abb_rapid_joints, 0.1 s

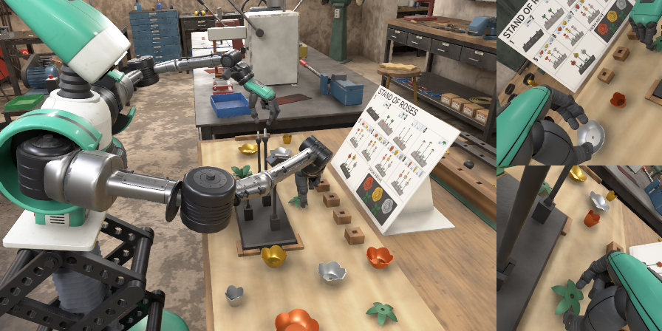R joints 88 18 -82 62 106 -59 -49, 601 30 27, 1 3 -100, 10 99 3, 21, tips 15 22 124, 15 72 125, 6 43 75, -10 40 66, -22 39 59. L joints 110 79 -90 107 91 -61 4, 540 319 164, 0 0 -100, -91 41 -1, 25, tips 15 -27 124, 24 -67 125, 6 -67 125, -10 -40 66, -22 -39 59. Torso joints 187. Base. Camera 360 -895 598, 9 89 -44, 99 -12 -4
T_ROB_R: MoveAbsJ [88.4,18.4,-82.3,62.4,105.7,-59.3,-49.3], vmax, fine, tool0;
T_ROB_R: g_MoveTo 21.2;
T_ROB_R: Set_thumb [15.1,21.7,123.9];
T_ROB_R: Set_index [14.8,72.4,125.0];
T_ROB_R: Set_middle [6.3,43.4,74.8];
T_ROB_R: Set_ring [-9.8,40.0,65.5];
T_ROB_R: Set_little [-21.5,39.0,59.4];
T_ROB_L: MoveAbsJ [109.8,79.1,-89.6,106.8,91.5,-60.7,4.3], vmax, fine, tool0;
T_ROB_L: g_MoveTo 24.7;
T_ROB_L: Set_thumb [14.6,-27.1,124.2];
T_ROB_L: Set_index [23.6,-66.6,125.3];
T_ROB_L: Set_middle [5.8,-67.0,124.8];
T_ROB_L: Set_ring [-9.7,-39.9,65.8];
T_ROB_L: Set_little [-21.6,-39.3,59.4];
Set_torso [186.9];
Set_base [0.0,0.0,0.0];

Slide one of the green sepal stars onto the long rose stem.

T_ROB_R: MoveAbsJ [88.3,18.4,-82.3,62.3,105.7,-59.2,-49.4], vmax, fine, tool0;
T_ROB_R: g_MoveTo 15.1;
T_ROB_R: Set_thumb [15.1,25.7,123.9];
T_ROB_R: Set_index [14.8,65.4,125.0];
T_ROB_R: Set_middle [6.0,43.7,74.2];
T_ROB_R: Set_ring [-9.9,40.0,65.3];
T_ROB_R: Set_little [-21.3,39.0,59.4];
T_ROB_L: MoveAbsJ [109.8,79.0,-89.6,106.8,91.5,-60.7,4.3], vmax, fine, tool0;
T_ROB_L: g_MoveTo 24.5;
T_ROB_L: Set_thumb [14.7,-27.0,124.3];
T_ROB_L: Set_index [23.6,-67.1,125.3];
T_ROB_L: Set_middle [5.8,-67.3,124.9];
T_ROB_L: Set_ring [-9.8,-39.9,65.8];
T_ROB_L: Set_little [-21.3,-39.2,58.8];
Set_base [-0.1,0.0,0.0];
